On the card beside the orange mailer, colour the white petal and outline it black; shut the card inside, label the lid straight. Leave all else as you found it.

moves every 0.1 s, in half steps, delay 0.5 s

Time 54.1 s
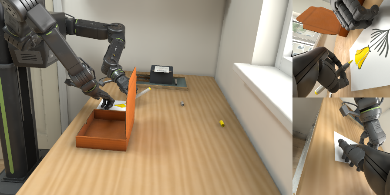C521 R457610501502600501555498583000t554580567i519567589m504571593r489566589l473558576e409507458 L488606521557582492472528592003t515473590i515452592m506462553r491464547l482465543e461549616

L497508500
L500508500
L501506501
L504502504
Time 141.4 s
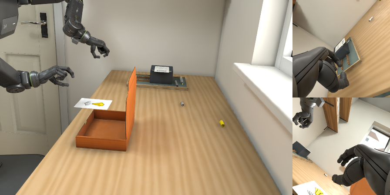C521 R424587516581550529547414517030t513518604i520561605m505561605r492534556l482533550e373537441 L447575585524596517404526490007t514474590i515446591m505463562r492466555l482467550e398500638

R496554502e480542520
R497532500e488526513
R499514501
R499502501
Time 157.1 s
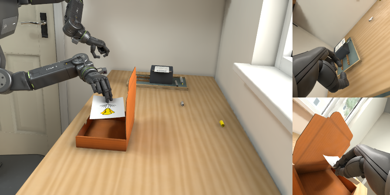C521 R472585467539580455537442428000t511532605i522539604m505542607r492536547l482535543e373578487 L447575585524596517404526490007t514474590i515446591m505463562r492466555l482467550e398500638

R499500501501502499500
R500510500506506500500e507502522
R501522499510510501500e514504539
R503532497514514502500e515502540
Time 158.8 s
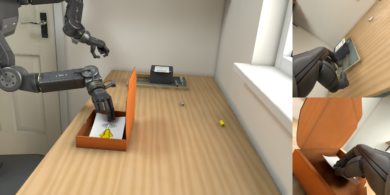C521 R473602465531586460528451417000t511532605i522539605m505543607r492536547l482535543e376579496 L447575585524596517404526490007t514474590i515446591m505463562r492466555l482467550e398500638

Ri499501500l500500501
hold
Rl500500501
hold
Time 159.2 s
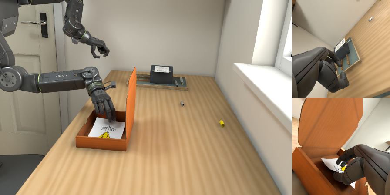C521 R473602465531586460528452417030t513518604i521560605m505562605r492534554l482533548e376579496 L447575585524596517404526490007t514474590i515446591m505463562r492466555l482467550e398500638

R499498501
R499498504l501500501
hold
R498498506
R499498507
R499496510
R499494510
R498490511
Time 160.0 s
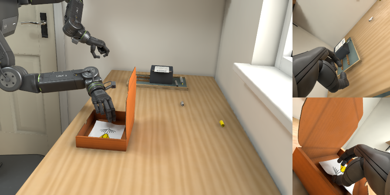C521 R473602465531586460528452417032t513517604i520561605m505562606r492534555l482533550e376579496 L447575585524596517404526490007t514474590i515446591m505463562r492466555l482467550e398500638

R498472514
R500452516
R499426513e512494516
R499408507e518494537
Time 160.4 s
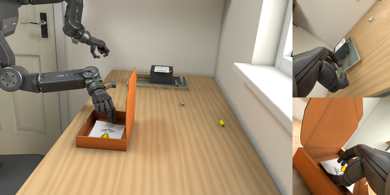C521 R473602467531586460528452417032t513517604i520561605m505562606r492534555l482533550e376579497 L447575585524596517404526490007t514474590i515446591m505463562r492466555l482467550e398500638

R499406504e519492554
R497422503e521492558
R499450501e515492540
R497478500
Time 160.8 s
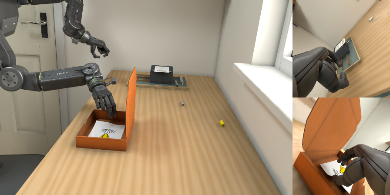C521 R473596469531586460528452417032t513517604i520561605m505562606r492534555l482533550e377578498 L447575585524596517404526490007t514474590i515446591m505463562r492466555l482467550e398500638

hold
hold
hold
hold
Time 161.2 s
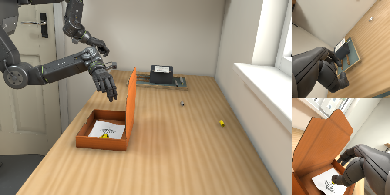C521 R474581470531586461529452417032t513517604i520561605m505562606r492534555l482533550e380577507 L447575585524596517404526490007t514474590i515446591m505463562r492466555l482467550e398500638

Lt500503503i499497505m500500503
Lt500512511i500486513m499496519
Lt500523514i501473513m499477536
Lt500528510i505471507m500456538
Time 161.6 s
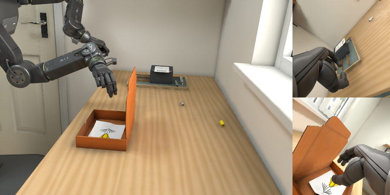C521 R473580470531586460528452417032t513517604i520561605m505562606r492534555l482533550e380577508 L447575585524596517404526490007t514474590i515446591m505463562r492466555l482467550e398500638

Lt499524503i505482501m501453523
Lt498514499i504491498m501468506
Lt498507498m501485499
hold
Lm500498500
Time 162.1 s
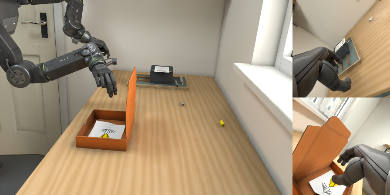C521 R473580470531586460528452417032t513517604i520561605m505562606r492534555l482533550e380577508 L447575585524596517404526490052t514496605i516419606m504444599r492466555l482467550e398500638

B500495499
B500487498
B500478497
B501469495
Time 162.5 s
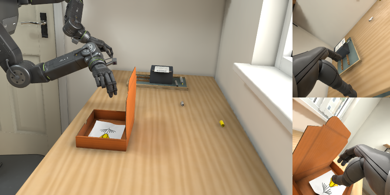C521 R473580470531586460528452417032t513517604i520561605m505562606r492534555l482533550e380577508 L447575585524596517404526490080t513510603i520414605m505411605r492466555l482467550e398500638

B501460493
B501453492
B501448491
B501443490
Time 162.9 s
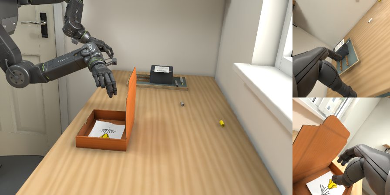C521 R474579465531586460528451417032t513517604i520561605m505562606r492534555l482533550e381577502 L448575580524596517404526490080t512511603i520414605m505410605r492466555l482467550e399500633

B501438490
B501435490
B500434489
B500434489
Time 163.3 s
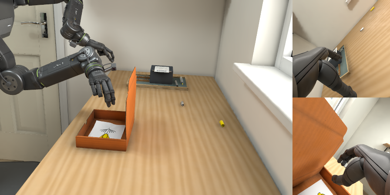C521 R475580441530586459526451416032t513517604i520561605m505562606r492534555l482533550e382577481 L452575556524596516404526493080t512511603i520414605m505410605r492466555l482467550e404500611

B501435489
B501438490
B501442490
B501447491
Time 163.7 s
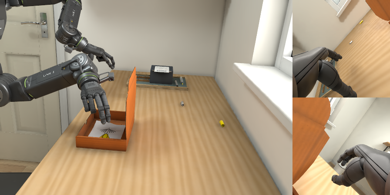C521 R475580408529586458523452416032t513517604i520561605m505562606r492534555l482533550e384577452 L456575524525596516403526496080t512511603i520413605m505410605r492466555l482467550e410500581

B501453492
B500460494
B500468495
B501477496
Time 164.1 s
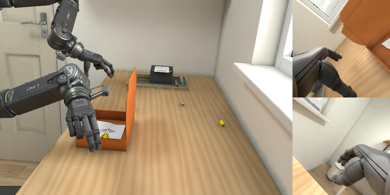C521 R474580375527586458521452415032t513517604i520561605m505562606r492534555l482533550e385577422 L459575492525596515403526499080t512511603i520413605m505410605r492466555l482467550e415500550

B501486497
hold
hold
hold
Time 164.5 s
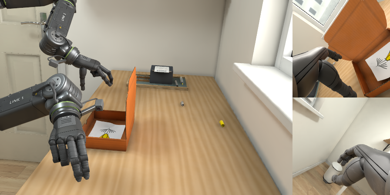C521 R473580354527586457519452414032t513517604i520561605m505562606r492534555l482533550e385577403 L460575471525596515403526501080t512511603i520413605m505410605r492466555l482467550e417500531

hold
hold
hold
hold
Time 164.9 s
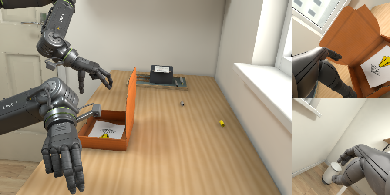C521 R473580350526586457518452414032t513517604i520561605m505562606r492534555l482533550e385577399 L460575468525596514403526501080t512511603i520413605m505410605r492466555l482467550e418500527

hold
hold
hold
hold
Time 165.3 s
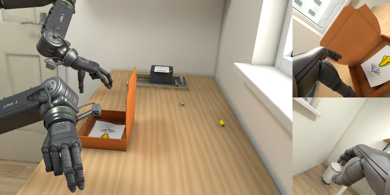C521 R473580350526586457518452414032t513517604i520561605m505562606r492534555l482533550e385577399 L460575467525596514403526501080t512511603i520412605m505410605r492466555l482467550e418500527

hold
hold
hold
hold
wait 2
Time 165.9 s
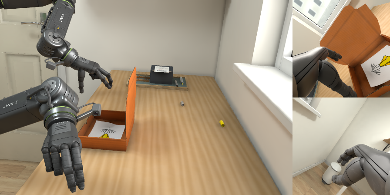C521 R473580351526586457518452414032t513517604i520561605m505562606r492534555l482533550e385577399 L460575468525596514403526501080t512511603i520412605m505410605r492466555l482467550e418500527

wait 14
R490500529503488500500t500502500i500499500m500499500 Lt500490502i500505501m500505500
R482502559506476500500t500506499i500497499m500496499r500500499l500500499 L499494501t500485502i500510501m500510500
R474506589510462501500t500501500i500499500m500499500r500499500l500499500 L503470503497502500500t500484501i500511500m500512500
R469506604513456501500e436528521 L510444506490504499500t500489500m500512500
R469508617513452501500r500500501l500500501e433526510 L538428515473508500500t500490500i500507499m500512500
R468508621513448501500e435522501 L564426524455514503500t500488500i500511500m500512500
R468510624514446502500e439520494 L584424529442518502500t500493500i500512500m500512500
R469510625513446503500e444516493 L590424534438520501500t500496500i500510500m500505500
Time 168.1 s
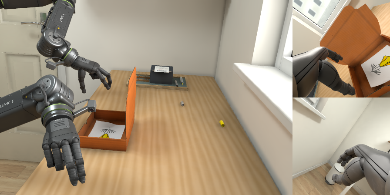C521 R471580359531588463529454416027t513520604i520559605m505560605r492534555l482533550e379580402 L460573468525596514403525501064t512498605i520422606m505420605r492466555l482467550e418499527

R469510625514446505500e453512496 L591424533438522501500t500497500m500505500
R468510624514446505500e459508501 L587428532438522501500i500501500m500501500
R468510624514446505500e466506499 L578446526445518499500t501492498i500502499m500504499r500500498l500500498
R469510622514446505500e475504492 L562472523455512500500t500499500i500501500m500501500r500500501l501500500
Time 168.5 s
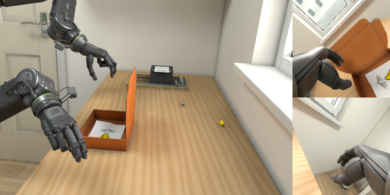C521 R466582381540590482554461426030t513518604i520560605m505561605r492534556l482533550e366585404 L470560470524596490403524503038t512485605i520434605m505434605r492466555l482467550e412495541

R471510624513446506500e493500462 L539502513472508499500r500500501l500500501
R471510624512444508500e514494433 L519524506r500500501
R471510624513444509500e535488416 L504524501t500501500
R472512616513446509500e546482421
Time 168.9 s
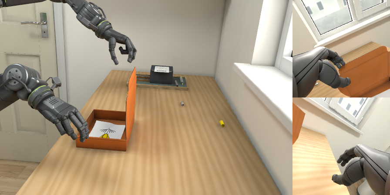C521 R460584405540592502577468445030t513518604i520560605m505561605r492534556l482533550e358587403 L486548474519586452403524506030t512481604i520439605m505439605r492466555l482467549e406496550

R475524598510456509500e536484447
R480534573507466507500
R488540543506478505500
R493542517
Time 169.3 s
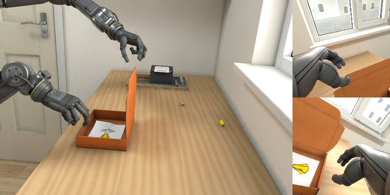C521 R455585429533592521592474472030t513518604i520560605m505561605r492534556l482533550e359586394 L491550476517579441404525507030t512482605i520440605m505439605r492466556l482467550e407499550

R497530503
hold
hold
hold
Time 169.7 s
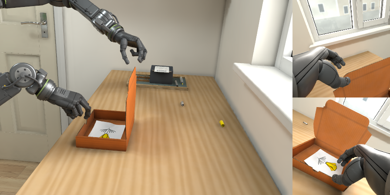C521 R451591444523592532597479493030t513518604i520560605m505561605r492534556l482533550e363584388 L491550476517579441404526506030t512482604i520440605m505439605r492466556l482467550e407500550

hold
hold
R500498497
R498498496 L497498497
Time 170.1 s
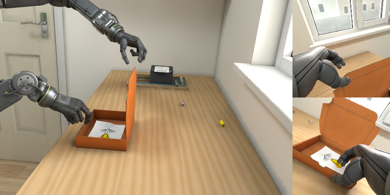C521 R451594444521592533598480494030t513518604i520560605m505561605r492534556l482533550e362584388 L491551476517579441404526506030t512482604i520440605m505439605r492466556l482467550e407500550

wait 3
R502510504t500503500i500497500m500497500 L499508492t500497500i500503500m500503500
R505520507t500505499m500497499l500500499 L500518484t500495500i500505500m500505500
R505528510t501519495i499490498m500490497r500500498l500500498 L503524479t500496499i500502499m500502499
R505528510t500503500i500497500m500497500r500500499l500500499 L503524479t502482495i499509498m500508497r500500498l500500498
R505528510t501511497i500493498m500494498r500500499 L503524479t500497500i500502500m500502500r500500499l501500500
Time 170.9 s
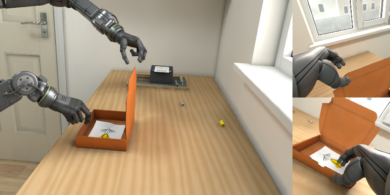C521 R451594444521592533598480494030t513518604i520560605m505561605r492534556l482533550e362584387 L491550476517579441404526506030t512482604i520440605m505439605r492466556l482467550e407500550

R503526508t499493503i501503501m500502502r500500501l500500501 L502522480t501488496i499507498m500507498r500500499l500500499
R500518506t499494502m500502501 L501514487t499508502i501497501m500498502r500500501l500500501
hold
Ri500501500
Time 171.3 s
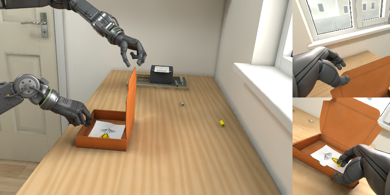C521 R452598445521592533598480494012t513529602i519554605m505554604r492534555l482533549e361585389 L492554473517579442403525506021t513477604i520444605m505443605r492466556l482467550e409504548

Rt500504500i500497500m500497500 Lt500501501i500501500m500502500
Rt500506500i500495500m500495500 Lt500496501i500504500m500505500
Rt500506500i500495500m500495500 Li500504500m500505500
Rt500505500i500495500m500495500 Lt500495500i500504500m500505500
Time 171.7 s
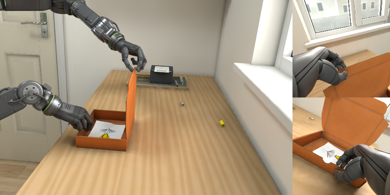C521 R453603447521592533598480494018t512525604i520555605m505555605r492534555l482533550e361585390 L492557470517579442404525506011t513471603i519447604m505447604r492466555l482467550e410508547

Rt500505500i500495500m500495500 Lt500494500i500505500m500505500
Rt500505500i500495500m500495500 Lt500494500m500505500
Rt500505500i500494500m500495500 Lt500495500i500505500m500505500
Lt500495500i500505500m500505500
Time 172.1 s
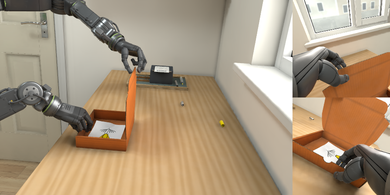C521 R453603447521592533598480494012t512528605i520552605m505552605r492534556l482533550e361585390 L492557470517579442404526506013t513474605i520448605m505448605r492466555l482467550e410508547

Rt502517492i498491496m499493496r500500499l500500499 Lt500498499i500502500m500501499
Rt505533480i495484491m498486490r500500497l501500498 L497500497t502481491i498508496m499508495r500500499l500500499
Rt508541468i494478486m498480485 Lt505465479i496516491m498515489r500500497l501500498
Rt507539470i493479487l501500498 Lt507458468i495521487m498520485
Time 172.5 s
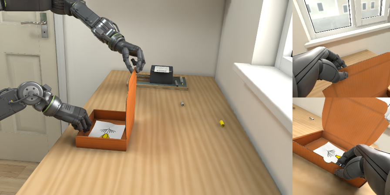C521 R453603447521592533598480494001t512533605i520547606m505546605r492534556l482533550e361585390 L492557470517579442404526506002t513468605i520453605m505454606r492466555l482467550e410508547

Rt506539471i492477487r500500498l500500498 Lt507460471l501500498
Rm498480486r500500498l500500498 Lt507461471i497522488r500500498l501500498
Rr500500498l500500498 Lm498520486r500500498
Lr500500498l500500498
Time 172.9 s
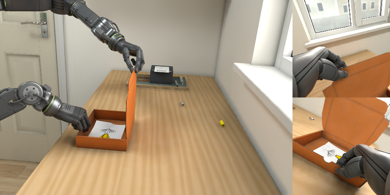C521 R453603447521592533598480494000t513536604i522545605m506544604r492534554l482533549e361585390 L492558470517579442404526506000t513465604i520454605m505456605r492466555l482467550e410508547

Rr500500498l500501498
Li496522487r500500498l500500498
L499498499500500497500
Ri494477486r500501498l500501499 L494500498498500487500
L491502498497500476500t506462472r500499498l500499499
L489502501496500465500
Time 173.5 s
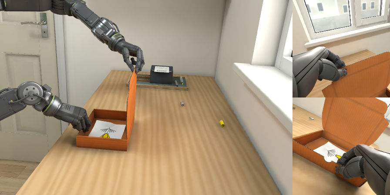C521 R453603447521592533598479494000t513537603i520545605m505544604r492534550l482534545e361585390 L492558470517579441404526506000t513463603i519454605m505456605r492467550l482467546e410508547

L489502501496500459500
Rr499501499l500500499 L490502502496500456500
L490504502496500456500
L490506502496498456500t505462472r499499499l500499499
L490506499494498455500
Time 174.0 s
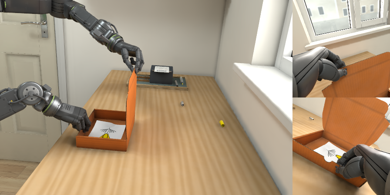C521 R453603447521592533598480494000t513537603i520545605m505544604r492534548l482535544e361585390 L492558469524577441406534506000t513463604i519454605m505457605r492466548l482466544e408519550

L490508499496500454500t504463473i495524486
L490508499496500454500
L489510501496500454500
L490512502496498454500
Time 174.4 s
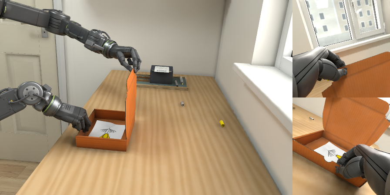C521 R453603447521592533598480494000t513537603i520545605m505544604r491535547l482535543e361585390 L491558470543567440418557506000t514463603i519453605m505457605r492466548l482466544e401539551

L492516506498496460500
L495516506498496469500e446580380
L495514503497498473500t502464474r500499500e461554390
Rt506538473i494476486m498480487r500501500 L496516502497498476500
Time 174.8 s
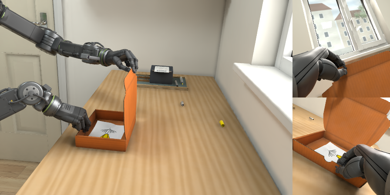C521 R453603447521592533598480494000t513537603i520545605m505544604r491535547l482535543e361585390 L490559469559552438437578505000t514463603i520453605m505457605r491465547l482465543e390561543

R500500500 L496516502497498476500
L496516502498498475500t502466476i494526485m498521485
L499516501498498475500
L499516501498498475500
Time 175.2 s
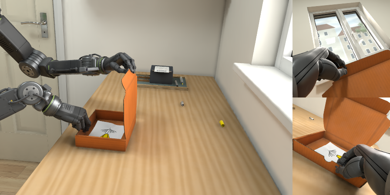C521 R453602447521592533598479494000t513537603i520545605m505544604r491535547l482535543e361585390 L489560470569536437456590503000t515462603i520452606m505456605r491465547l482465543e381576523

L500520500498500472500t500468477m498522484
L500524500498500466500e522488469
L501526501498500463500e534480482
L503526503498498460500e546474493
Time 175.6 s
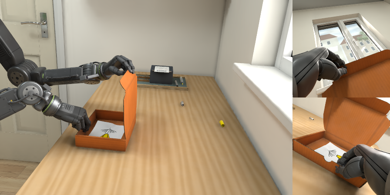C521 R453602447521592533598479494000t513537603i520545605m506544605r491536547l482535543e361585390 L488561470574524437471596502000t515460603i520451606m505455605r491464547l482465543e378579510

L503526503498498463500m498525483e554466500
L503526503497498470500e555464504
L506524502499500483500e544468507
L506522502t503466476i494523487e532476507
